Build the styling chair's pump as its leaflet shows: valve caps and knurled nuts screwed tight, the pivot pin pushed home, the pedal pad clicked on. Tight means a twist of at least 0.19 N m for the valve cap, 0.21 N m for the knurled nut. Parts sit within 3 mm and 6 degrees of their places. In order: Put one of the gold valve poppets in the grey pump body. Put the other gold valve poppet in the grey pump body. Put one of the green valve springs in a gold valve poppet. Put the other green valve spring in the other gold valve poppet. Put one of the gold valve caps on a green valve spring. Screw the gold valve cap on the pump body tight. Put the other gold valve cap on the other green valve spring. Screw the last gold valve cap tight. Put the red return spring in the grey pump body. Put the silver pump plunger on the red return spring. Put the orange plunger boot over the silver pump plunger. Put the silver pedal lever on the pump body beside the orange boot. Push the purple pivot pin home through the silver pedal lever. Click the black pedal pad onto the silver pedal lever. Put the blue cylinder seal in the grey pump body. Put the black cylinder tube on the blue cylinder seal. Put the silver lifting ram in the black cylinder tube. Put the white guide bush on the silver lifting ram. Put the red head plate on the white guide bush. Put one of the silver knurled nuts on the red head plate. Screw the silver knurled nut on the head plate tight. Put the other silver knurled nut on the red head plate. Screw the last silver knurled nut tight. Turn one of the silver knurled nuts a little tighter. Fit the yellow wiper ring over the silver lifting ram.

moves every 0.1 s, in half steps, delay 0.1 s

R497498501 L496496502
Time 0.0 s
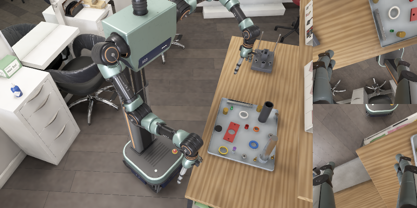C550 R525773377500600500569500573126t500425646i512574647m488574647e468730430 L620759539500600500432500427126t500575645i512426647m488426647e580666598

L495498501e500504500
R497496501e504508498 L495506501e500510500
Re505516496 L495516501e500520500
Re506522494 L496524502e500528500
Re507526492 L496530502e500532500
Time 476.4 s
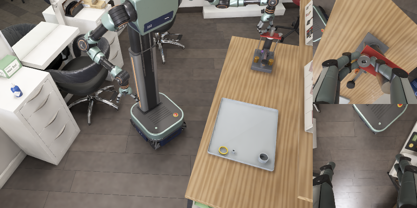C550 R433827535500600500600500496126t500425646i512574647m488574647e377732579 L679764633500600500598500521019t500519645i512483646m488482646e604714658

L496496502500388500500i500496500m500496500
L496496502500388500500t500502499i500498500m500498500
L495498501500388500500t500502500m500499500
L495498501498386499500t500498501i500502501m500502501
L496498502498388499500i500503501m500504501
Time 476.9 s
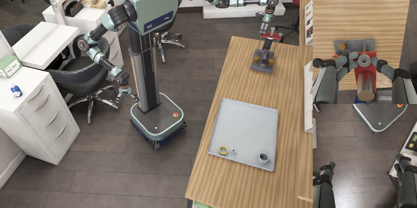C550 R432827535500600500600500496126t500425646i512574647m488574647e377732579 L679764633500600501537500593027t500523645i512479646m488478646e604714658

L497496501500390500500t500497501i500504501
L496496500500424500500t500495500i500505500m500506500
L496498500500470500500t500499500i500501500m500502500
Lt500495498i500503498m500504498
Lt500491496i500507497m500508497
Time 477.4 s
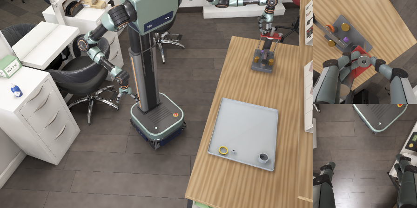C550 R432827535500600500600500496126t500425646i512574647m488574647e377732579 L679764633500600500463500593020t500519646i512482647m488481647e604714659

Lt500487495i500510497m500511496
L497496501500504500500i500509497
L497496501500538500500i500509497
L499496502500582500500
L500496500500606500500
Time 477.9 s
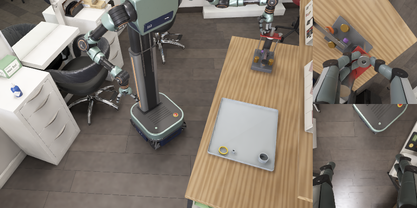C550 R432827535500600500600500496126t500425646i512574647m488574647e377732579 L679764633499600500474500597017t500518645i512484646m488483647e604714659

L500496500500612500500
L498496499500614500500
L498496499500614500500
L498496499500614500500
L498496499500614500500
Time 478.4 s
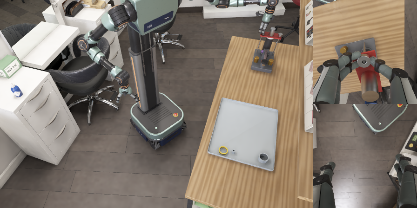C550 R433827535500600500600500496126t500425646i512574647m488574647e377732579 L679764633499600500569500573017t500518645i512484646m488483647e604714658

L497496498500592500500t500493498i500505499m500506498
L497496498498548499500t500499500i500501500m500501500
L497496498498496499500t500501500i500499500m500499500
L496496500501438498500t500502500i500497500m500497500
L496498500501400498500t500503500i500496500m500496500
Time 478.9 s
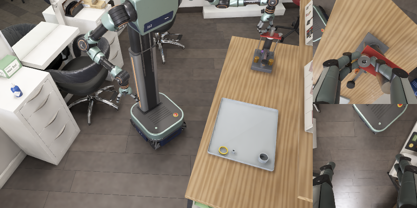C550 R432827535500600500600500496126t500425646i512574647m488574647e377732579 L679764633500600500597500522019t500519646i512483646m488482647e604714658

L496498502500386500500t500503500i500496500m500496500
L496498502500386500500t500503499
L496496502500384500500m500497500
L495496501500386500500t500495500i500505500m500506500
L496498502500388500500t500496500i500505500m500506500
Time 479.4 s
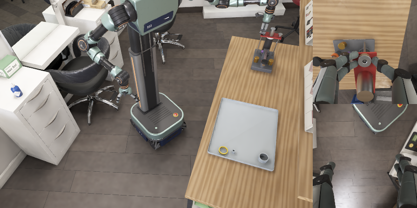C550 R432827535500600500600500496126t500425646i512574647m488574647e377732579 L679764632500600500534500594028t500524645i512478647m488478647e604714658

L496498502498394499500i500505500
L496498500498434499500t500495500i500505500m500501499
L497496501500486500500t500498500i500501500m500503499
L499496502500544500500t500494498i500505498m500507498
L499498502500590500500t500489495i500508496m500511496
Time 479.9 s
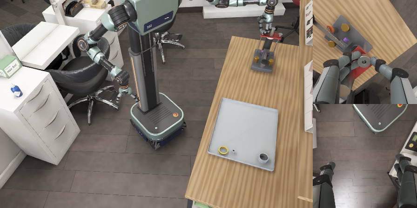C550 R432827535500600500600500496126t500425646i512574647m488574647e377732579 L679764633500600500466500594020t500519646i512483647m488481647e604714659

L499498502500610500500t500492497i500507498m500508498
L497496501500610500500t500492497i500507498
L498496499500612500500t500491496i500508497m500508497
L498498499500614500500i500507497m500508497
L498496499501612498500t500490496i500508497m500509497
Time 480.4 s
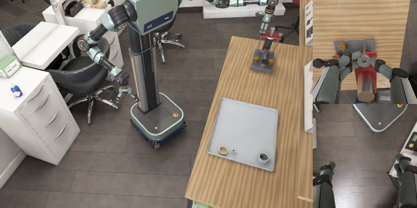C550 R433827535500600500600500496126t500425646i512574647m488574647e377732579 L679764633499600500557500582017t500518645i512484646m488483647e604714658

L498496499501612498500t500492497i500506498m500506498
L498496499500584500500t500496499i500503499m500503499
L498496499500538500500t500501500i500499500m500499500
L497496501500480500500t500502500i500498500m500498500
L497496501500426500500t500503500i500497500m500497500
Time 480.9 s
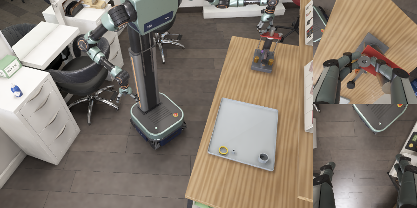C550 R432827535500600500600500496126t500425646i512574647m488574647e377732579 L679764632500600500598500518019t500519645i512483646m488483646e604714658

L496498502500396500500t500504500i500497500m500496500
L496498502500388500500i500497500
L496498502501386498500i500497500m500497500
L495496501501388498500i500497500m500498500
L495496501498388499500t500496500i500504500m500505500
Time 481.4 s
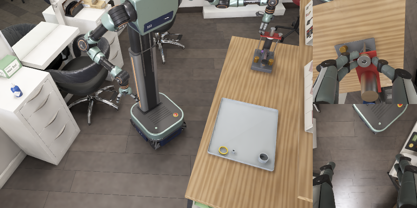C550 R432827535500600500600500496126t500425646i512574647m488574647e377732579 L679764633500600501550500587028t500524645i512479646m488478647e604714658

L495498501498384499500m500505500
L497498501500402500500
L497498501500444500500t500496500i500505500m500499500
Lt500496501i500499500m500499500
Lt500498499i500502499m500503499
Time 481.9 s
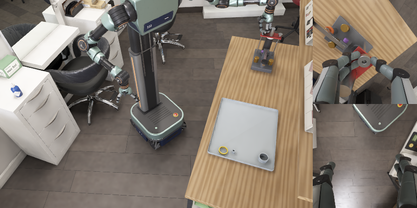C550 R432827535500600500600500496126t500425646i512574647m488574647e377732579 L679764633500600500466500594021t500520645i512482647m488481647e604714659

Lt500494498i500506498m500508498
L498498499500514500500t500489495i500511496m500512496
L500498500500554500500t500490496m500510497
L499496502500594500500t500492497i500507498m500507498
L499496502500610500500
